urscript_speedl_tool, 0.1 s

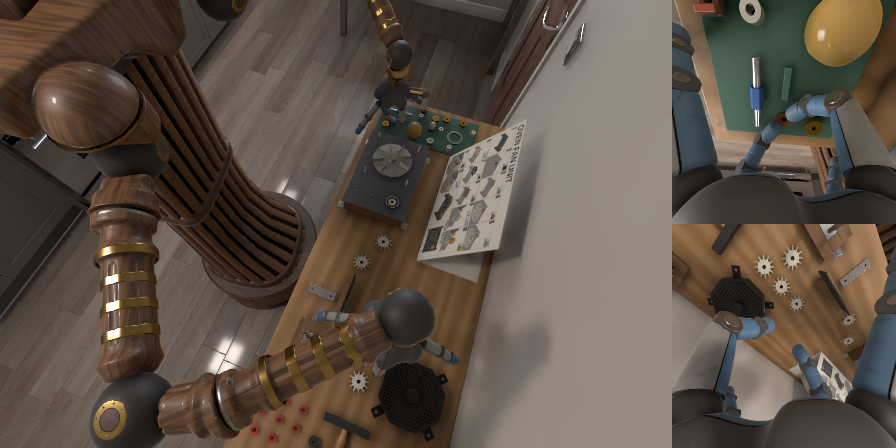R 94 801 84, 0 100 0, 32 0 95, 44, tips 0 -32 179, 146 0 157, 0 32 179, -146 0 157. L 185 1052 910, 1 100 0, 49 -1 -87, 17, tips 0 17 163, 138 0 164, 1 -19 163, -138 0 164. Base. Camera 1938, -2 91 41, 100 2 0

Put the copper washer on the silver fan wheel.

speedl(in_tool([0.000, 0.000, 0.000, 0.00, 0.00, 0.00]), a=5) # right
rq_move(198) # right
set_thumb([0.000, 0.000, 0.000]) # right
set_index([0.000, 0.000, 0.000]) # right
set_middle([0.000, 0.000, 0.000]) # right
set_ring([0.000, 0.000, 0.000]) # right
speedl(in_tool([0.000, 0.000, 0.000, 0.00, 0.00, 0.00]), a=5) # left
rq_move(253) # left
set_thumb([0.000, -0.010, -0.004]) # left
set_index([-0.010, 0.000, 0.006]) # left
set_middle([0.000, 0.010, -0.004]) # left
set_ring([0.027, 0.000, 0.019]) # left
set_base([0.000, 0.000, 0.00])
